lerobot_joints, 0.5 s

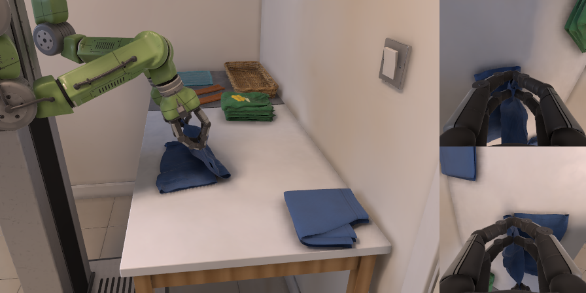R joints -21 -42 32 118 141 105 -20, 355 -121 922, 37 3 -93, -92 -12 -38, 0, tips 18 -5 147, 18 4 147, -18 9 145, -18 -7 145. L joints -26 -56 41 107 138 89 17, 316 156 867, 38 11 -92, 89 23 40, 0, tips 19 4 147, 18 -5 147, -18 -8 145, -18 9 146. Torso joints 804. Base. Camera 308 -971 1336, 11 89 -45, 99 -12 -1
{"right_j1.pos": -21.0, "right_j2.pos": -42.3, "right_j3.pos": 32.3, "right_j4.pos": 118.1, "right_j5.pos": 140.7, "right_j6.pos": 105.2, "right_j7.pos": -20.3, "right_grip.pos": 0, "right_thumb_x.pos": 18.3, "right_thumb_y.pos": -4.8, "right_thumb_z.pos": 146.6, "right_index_x.pos": 18.4, "right_index_y.pos": 4.2, "right_index_z.pos": 146.8, "right_middle_x.pos": -18.4, "right_middle_y.pos": 8.9, "right_middle_z.pos": 144.6, "right_ring_x.pos": -18.4, "right_ring_y.pos": -6.7, "right_ring_z.pos": 145.0, "left_j1.pos": -25.9, "left_j2.pos": -56.2, "left_j3.pos": 41.2, "left_j4.pos": 106.7, "left_j5.pos": 138.0, "left_j6.pos": 88.6, "left_j7.pos": 16.7, "left_grip.pos": 0, "left_thumb_x.pos": 18.6, "left_thumb_y.pos": 4.2, "left_thumb_z.pos": 146.9, "left_index_x.pos": 18.4, "left_index_y.pos": -4.8, "left_index_z.pos": 147.0, "left_middle_x.pos": -18.4, "left_middle_y.pos": -7.9, "left_middle_z.pos": 144.7, "left_ring_x.pos": -18.4, "left_ring_y.pos": 9.0, "left_ring_z.pos": 145.9, "t1.pos": 804.2, "forward.pos": 0.0, "left.pos": 0.0, "turn_left.pos": 0.0}

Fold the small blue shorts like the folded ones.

{"right_j1.pos": -24.5, "right_j2.pos": -48.5, "right_j3.pos": 24.1, "right_j4.pos": 122.8, "right_j5.pos": 144.3, "right_j6.pos": 90.6, "right_j7.pos": -6.8, "right_grip.pos": 0, "right_thumb_x.pos": 18.3, "right_thumb_y.pos": 24.9, "right_thumb_z.pos": 126.4, "right_index_x.pos": 18.4, "right_index_y.pos": -36.4, "right_index_z.pos": 115.2, "right_middle_x.pos": -18.4, "right_middle_y.pos": -27.5, "right_middle_z.pos": 119.9, "right_ring_x.pos": -18.4, "right_ring_y.pos": 30.2, "right_ring_z.pos": 119.1, "left_j1.pos": -35.4, "left_j2.pos": -58.2, "left_j3.pos": 36.7, "left_j4.pos": 108.3, "left_j5.pos": 134.5, "left_j6.pos": 83.8, "left_j7.pos": 30.5, "left_grip.pos": 0, "left_thumb_x.pos": 18.5, "left_thumb_y.pos": -25.7, "left_thumb_z.pos": 126.9, "left_index_x.pos": 18.4, "left_index_y.pos": 36.4, "left_index_z.pos": 115.2, "left_middle_x.pos": -18.4, "left_middle_y.pos": 28.5, "left_middle_z.pos": 119.9, "left_ring_x.pos": -18.4, "left_ring_y.pos": -30.2, "left_ring_z.pos": 118.6, "t1.pos": 804.2, "forward.pos": 0.0, "left.pos": 0.0, "turn_left.pos": 0.0}
